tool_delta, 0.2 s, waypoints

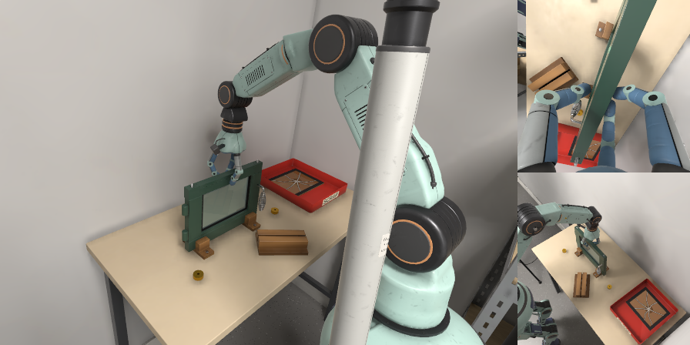R -46 476 857, -2 100 -7, -60 4 80, 28, tips 0 -30 146, 18 12 143, -4 14 144. Base. Camera 1450, 5 46 88, 99 -11 0

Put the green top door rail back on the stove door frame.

R500500500500500500539t500489500i514507503m466509501 B500500500
